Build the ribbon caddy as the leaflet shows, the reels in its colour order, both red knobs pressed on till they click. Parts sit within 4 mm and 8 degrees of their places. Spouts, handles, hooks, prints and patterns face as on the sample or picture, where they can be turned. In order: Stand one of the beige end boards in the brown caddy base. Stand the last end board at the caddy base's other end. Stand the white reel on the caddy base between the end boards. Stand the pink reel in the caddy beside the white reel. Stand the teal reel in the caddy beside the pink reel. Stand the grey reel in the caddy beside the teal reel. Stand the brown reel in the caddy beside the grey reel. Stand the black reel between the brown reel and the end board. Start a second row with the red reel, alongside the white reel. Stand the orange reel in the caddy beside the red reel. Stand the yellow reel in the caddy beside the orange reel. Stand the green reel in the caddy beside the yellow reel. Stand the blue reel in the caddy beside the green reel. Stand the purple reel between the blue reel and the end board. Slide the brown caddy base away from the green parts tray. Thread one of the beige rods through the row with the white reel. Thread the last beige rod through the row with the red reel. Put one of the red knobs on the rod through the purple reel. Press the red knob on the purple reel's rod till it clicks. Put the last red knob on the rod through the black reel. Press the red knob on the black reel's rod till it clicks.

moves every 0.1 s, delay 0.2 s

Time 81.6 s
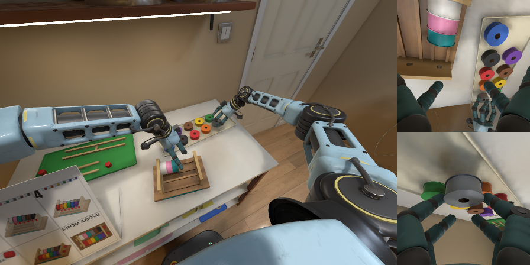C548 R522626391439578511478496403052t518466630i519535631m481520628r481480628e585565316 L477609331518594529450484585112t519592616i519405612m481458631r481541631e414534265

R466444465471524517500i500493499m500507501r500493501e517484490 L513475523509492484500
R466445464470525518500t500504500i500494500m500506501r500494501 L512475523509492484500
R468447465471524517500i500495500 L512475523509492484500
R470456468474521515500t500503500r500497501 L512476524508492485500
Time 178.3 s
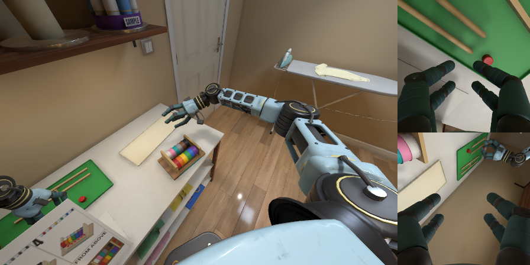C548 R469601359415545473473418450067t518458631i519542632m481541631r481459631e572567322 L362644277503600501494499600026t519521631i519479631m481479631r481521631e377554210

L445513469498455503500
L451512473498460503500
L459510478498466503500
L470508484499475503500
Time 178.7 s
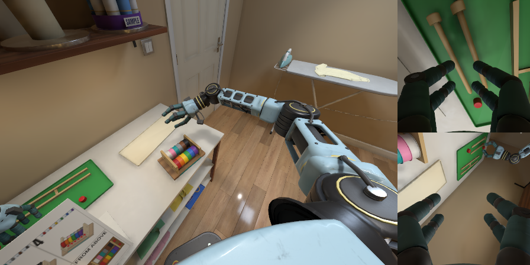C548 R469601359415545473472418450067t518458631i519542632m481541631r481459631e572567322 L342649265500600499442501581026t519521631i519479631m481479631r481521631e377556208

L480505489499483502500
L489502494499490501500
L496500497
L500499499500499501500
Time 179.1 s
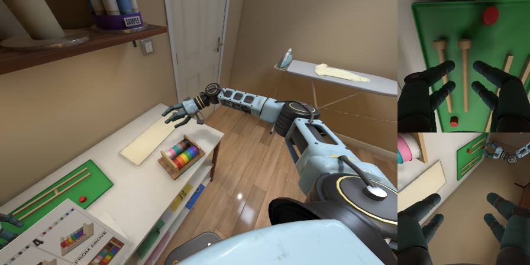C548 R469601359415545473472418450067t518458631i519542632m481541631r481459631e572567322 L332652259499600498420500560026t519521631i519479631m481479631r481521631e378559211

hold
hold
L502508499
L502517499
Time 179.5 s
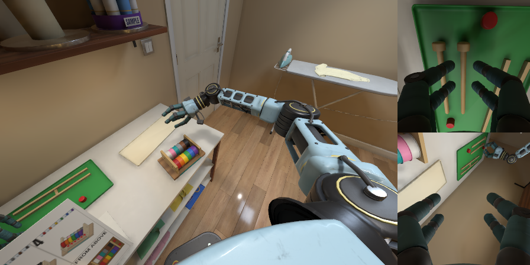C548 R469601359415545473472418450067t518458631i519542632m481541631r481459631e572567322 L331652259498600497419500558026t519521631i519479631m481479631r481521631e378560211

L502522499
L501521499
L501519499
L501516500
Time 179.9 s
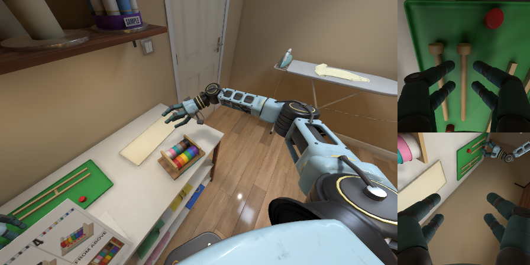C548 R469601359415545473472418450067t518458631i519542632m481541631r481459631e572567322 L331658259498600497419500558026t519521631i519479631m481479631r481521631e378562214

L501510499
hold
hold
hold
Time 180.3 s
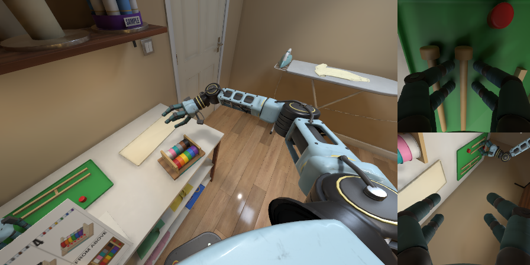C548 R469601359415545473472418449067t518458631i519542632m481541631r481459631e572567322 L331663259498600497419500559026t519521631i519479631m481479631r481521631e379566217

hold
Lt500496500i500505500m500505500r500495500
hold
Li500505500r500495500
Lt500496500i500505500m500505500r500495500
Lt500496500i500504500m500505500r500495500
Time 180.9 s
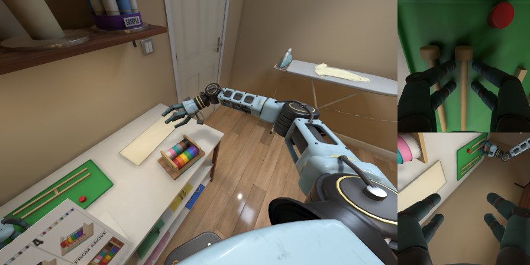C548 R468601359415545473473418450067t518458631i519542632m481541631r481459631e572567322 L331663259498600498419500559020t519518631i519482631m481481631r481519631e379566217

Lt500496500r500495500
Lt500499500i500503499m500502499r500497499
Lt500496498i500508497m500507497r500492497
Lt500493497i500513495m500512495r500487495
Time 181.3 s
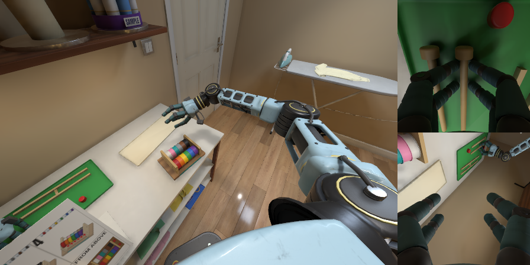C548 R468601359415545473473418450067t518458631i519542632m481541631r481459631e572567322 L331663259498600498419500559011t519514631i519487631m481486631r481514631e379566217

L502500499t500491496i500514494m500514494r500486494
L502494499m500513495
L502484499t500493497
L506474504
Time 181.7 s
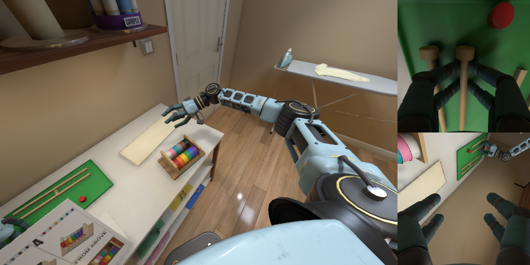C548 R469601359415545473472418450067t518458631i519542632m481541631r481459631e572567322 L331663259498600498419500559007t519513630i519489630m481488630r481512630e379566217

L515469512500501501500
L529474524501501501500
L543483536501502502500e499485505
L554492545502503502500
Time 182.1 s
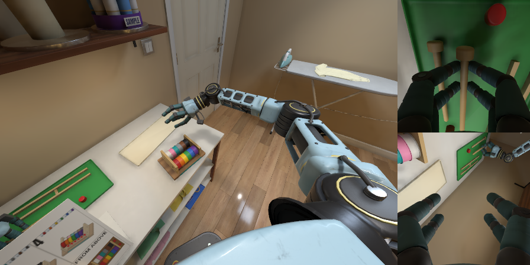C548 R469601359415545473472418450067t518458631i519542632m481541631r481459631e572567322 L333657261498600497419500559007t519512630i519489630m481489630r481512630e378561213

L560496549502504502500
L564497548502503501500
L566496545502503501500
L568495542503504502500
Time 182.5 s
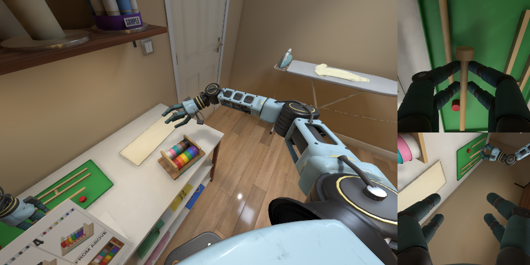C548 R469601359415545473472418450067t518458631i519542632m481541631r481459631e572567322 L349653275495600499421496561007t519512630i519489630m481489630r481512630e378557215

L569495539504504502500e508493532
L571495536504504502500e510494533
L572495533504504501500e512495535
L574494529504504501500
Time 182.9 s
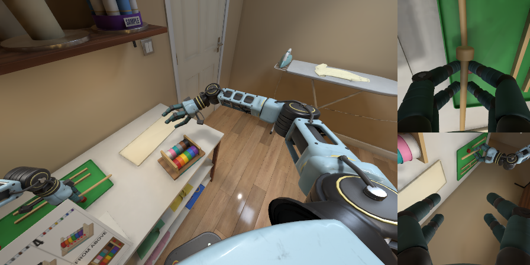C548 R469601359415545473472418450067t518458631i519542632m481541631r481459631e572567322 L372652291492600502424492564007t519512630i519489630m481489630r481512630e380556225

L575493525504504501500
L573494520504504502500
L569495516504504501500
L560500514504503501500
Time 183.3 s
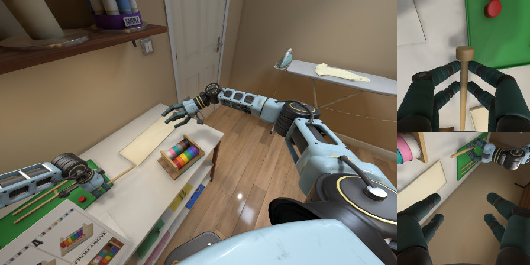C548 R469601359415545473473418450067t518458631i519542632m481541631r481459631e572567321 L397649303490599507427487567007t519512630i519489630m481489630r481512630e384553236

L548509514503502500500
L534515513502501500500
L521517511
L511513507
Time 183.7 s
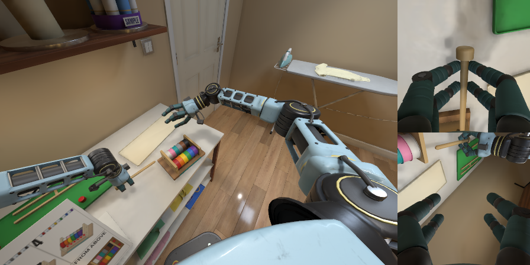C548 R468601359415545473473418450067t518458631i519542632m481541631r481459631e572567322 L418649309488599512430483570007t519512630i519489630m481489630r481512630e390555247

L505507503
hold
hold
hold
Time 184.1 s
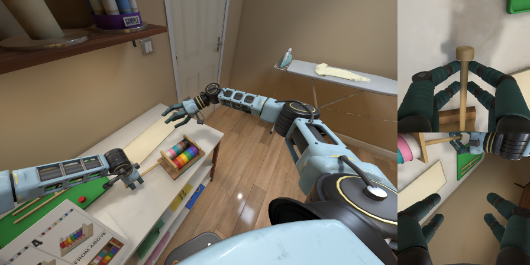C548 R468601359415545473473418450067t518458631i519542632m481541631r481459631e572567321 L424654312488599512430483570007t519512630i519489630m481489630r481512630e394558252

L503500502e504499504
L506501504501499500500e506500506
L509500507e508501508
L510500507501499500500e509503509
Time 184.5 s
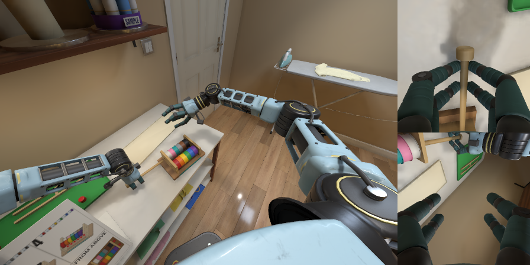C548 R469601359415545473473418450067t518458631i519542632m481541631r481459631e572567321 L425655313488598513430483570007t519512630i519489630m481489630r481512630e395559253

L511499509
L512499511
L516499515
L520499519
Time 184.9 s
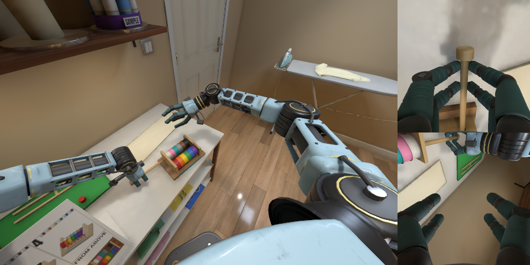C548 R468601359415545473473418450067t518458631i519542632m481541631r481459631e572567321 L428655316488598513430482569007t519512630i519489630m481489630r481512630e398559255

L523499521
L524500521
L524499521
L524499522
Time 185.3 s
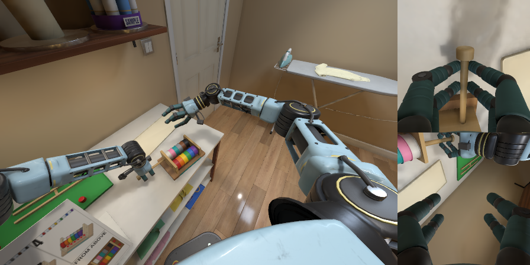C548 R468601359415545473473418450067t518458631i519542632m481541631r481459631e572567321 L435655323488598513430482569007t519512630i519489630m481489630r481512630e404561260

L524499522
L523499521
L520500518
L516500514
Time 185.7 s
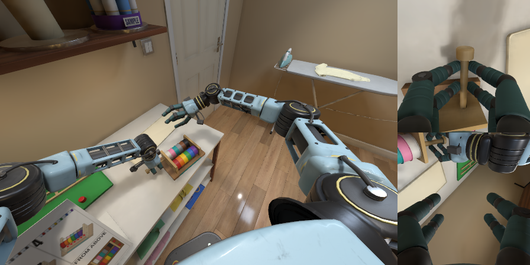C548 R468601359415545473473418450067t518458631i519542632m481541631r481459631e572567321 L443655331488598513430482569007t519512630i519489630m481489630r481512630e413564266

L509499508
hold
hold
hold
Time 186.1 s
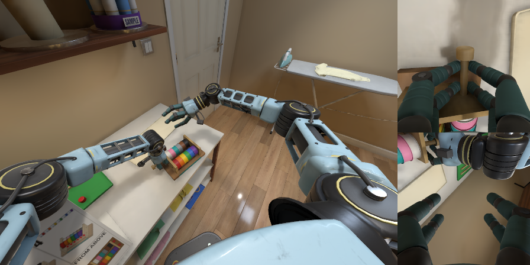C548 R468601359415545473473418450067t518458631i519542632m481541631r481459631e572567321 L448655336488598513430482569007t519512630i519489630m481489630r481512630e420567269

Lt500495499i500510496m500510496r500490496
Lt500498500i500503499m500503499r500497499
Lt500501500i500499500m500499500r500501500
Lt500502500i500497500m500497500r500503500
Lr500502500
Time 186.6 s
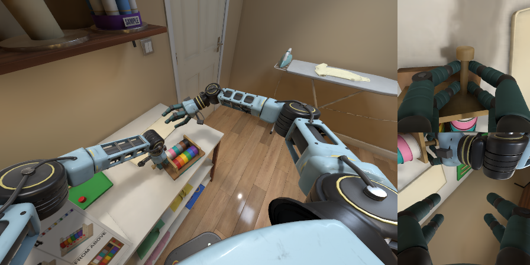C548 R468601359415545473473418450067t518458631i519542632m481541631r481459631e572567321 L448655336488598513430482569008t519513630i519489630m481488630r481512630e421567269

hold
L500498499i500497500m500498500r500501500
L500490498t500501500r500502500
L498481496t500502501i500497501m500498501
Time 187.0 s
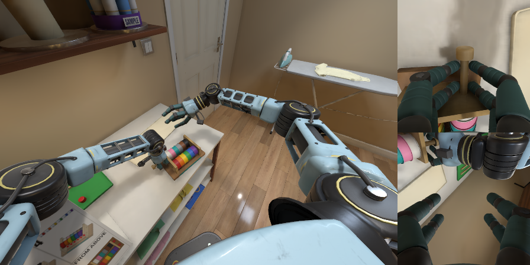C548 R468601359415545473473418450067t518458631i519542632m481541631r481459631e572567321 L448655336488598513430482569012t519515630i519487630m481486630r481514630e421567269

L491480486m500498501r500502501
L482484474
L475492462499501500500t500501500i500499500
L471498457m500499500r500501500e463486480
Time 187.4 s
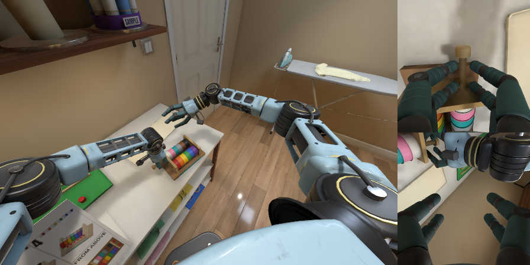C548 R468601358415545473473418450067t518458631i519542632m481541631r481459631e572567321 L448650335488598514430482569017t519516631i519484631m481484631r481516631e417563268

L476509464e474494484
L486518476499501500500
L500520493
L511516507
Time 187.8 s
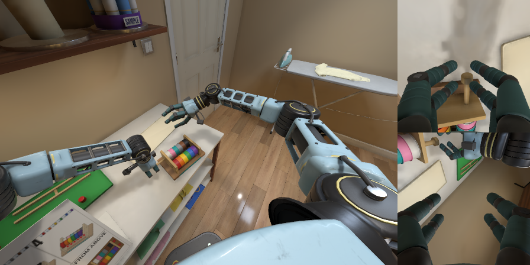C548 R468601359415545473473418450067t518458631i519542632m481541631r481459631e572567321 L440649324488598514430482569018t519517631i519483631m481483631r481517631e405558262

L519508517
L523503520
L523500520
L520500518
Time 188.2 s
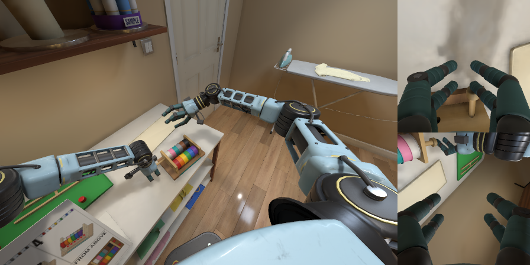C548 R468601359415545473473418450067t518458631i519542632m481541631r481459631e572567321 L441655323488598513431482570018t519517631i519483631m481483631r481518631e408562263

L515499514
L510499509
L505499504
L502499501
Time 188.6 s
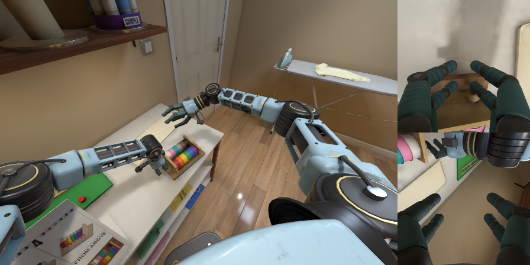C548 R468601359415545473473418450067t518458631i519542632m481541631r481459631e572567321 L448656330488598512431483570018t519517631i519483631m481483631r481518631e416565268

hold
hold
L495495494t500504500i500496500m500496500r500504500
L490488490
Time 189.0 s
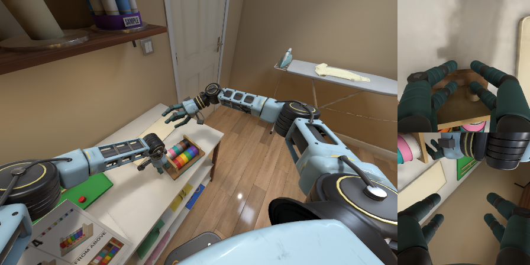C548 R468601359415545473473418450067t518458631i519542632m481541631r481459631e572567321 L450656332488598513431482570018t519517631i519483631m481483631r481518631e418565268

L487473488m500497500
L485462489499499500500
L472467486498499498500
L454481481497498497500
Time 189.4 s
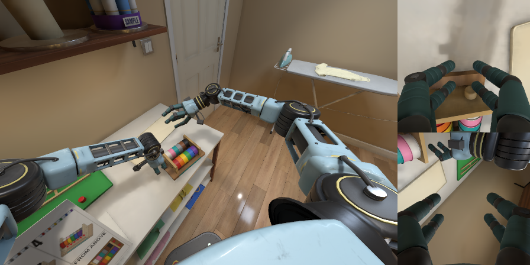C548 R468601358415545473473418450067t518458631i519542632m481541631r481459631e572567321 L447650329488598513431482570026t519521631i519479631m481479631r481521631e414562267

L439497475496497495500e459493470
L431506472496497495500
L429510469496497495500
L429511467496497496500
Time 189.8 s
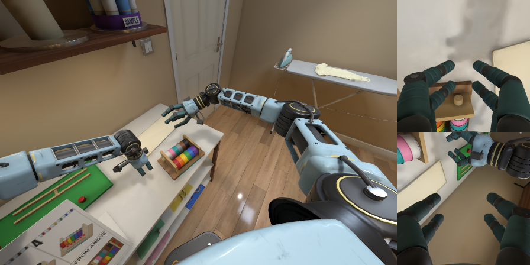C548 R468601359415545473473418450067t518458631i519542632m481541631r481459631e572567321 L431644322491599510428487569026t519521631i519479631m481479631r481521631e401556259

L431510463496497497500
L432509461496497497500
L434508459497497497500
L435507457497497498500
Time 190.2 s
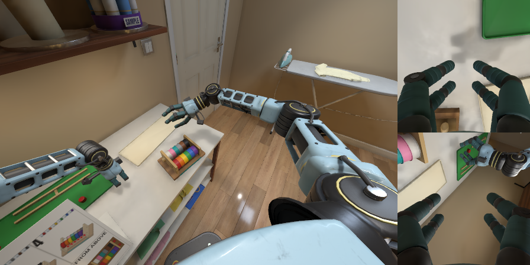C548 R469601359415545473473418450067t518458631i519542632m481541631r481459631e572567321 L407648310497600505426494567026t519521631i519479631m481479631r481521631e389557245

L437506454497497499500e484498462
L439505452497497499500
L440504451497497499500
L442503449497497499500
